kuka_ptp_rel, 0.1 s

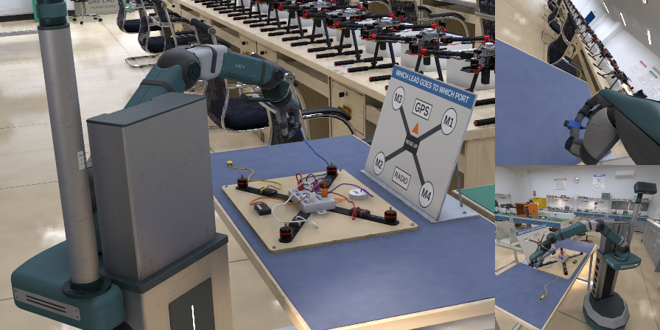R joints 91 47 62 32 -10, 60 -742 96, -11 -5 -99, 13 -99 4, 3, tips 18 33 107, 19 57 109, 6 45 62. Torso joints 529. Base. Camera -1088 1084 705, 55 -78 -30, -82 -57 -6

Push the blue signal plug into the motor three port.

PTP_REL {A1 0.09, A2 -2.85, A3 5.04, A4 -3.58, A5 -6.42}
GRIP(0.0)
SET_thumb({thumb_x -0.5, thumb_y -2.5, thumb_z 1.5})
SET_index({index_x -0.7, index_y 2.0, index_z 1.5})
